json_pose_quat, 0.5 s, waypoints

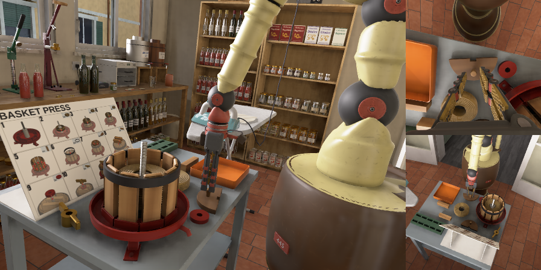R 314 -251 67, 1 -1 -100, 52 85 0, 36. Base. Camera 644 467 460, -36 -89 -29, -93 34 11
{"arm": {"position": [0.314, -0.251, 0.067], "rotation": [0.005, 0.272, 0.962, -0.004], "gripper": 0.036}, "base": [0.000, 0.000, 0.000]}

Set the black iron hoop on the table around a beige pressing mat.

{"arm": {"position": [0.314, -0.251, 0.083], "rotation": [0.004, 0.273, 0.962, -0.004]}}
